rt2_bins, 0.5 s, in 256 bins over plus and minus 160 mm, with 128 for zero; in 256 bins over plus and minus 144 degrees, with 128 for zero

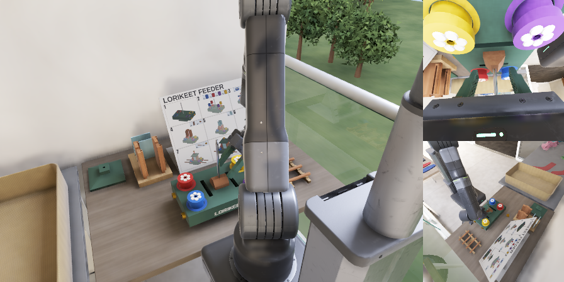R 353 -45 132, -3 71 -71, -100 -4 0, 58. Base. Camera -294 258 738, 76 -31 -57, -41 -91 -6

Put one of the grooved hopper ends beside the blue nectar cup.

0 182 138 152 116 123 152 173 128 128 128
